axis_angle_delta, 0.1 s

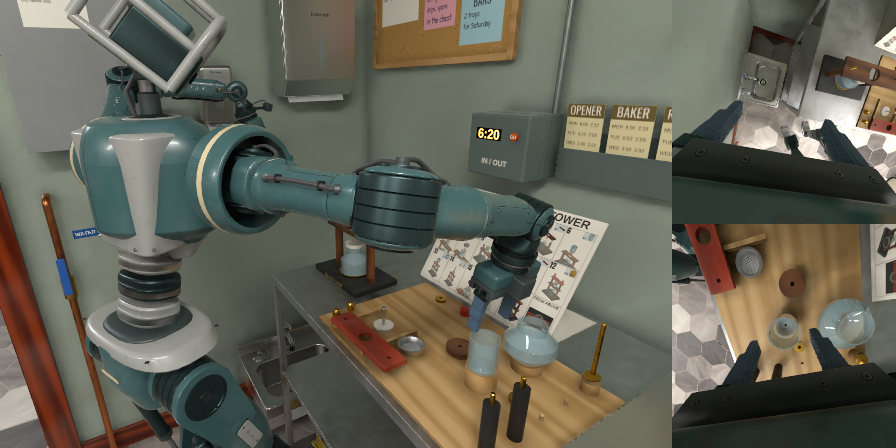R 279 -568 160, 9 19 -98, 91 -42 0, 69. L 511 226 349, 24 -19 -95, -40 -91 8, 110. Base. Camera -385 -722 566, 76 56 -33, 59 -81 -2

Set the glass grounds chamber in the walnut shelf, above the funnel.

right position: 0.1 0.1 -0.2; rotation: -1.00 -0.02 -0.04 0.1
left position: 0.0 0.0 0.0
base: 0.0 0.0 0.0
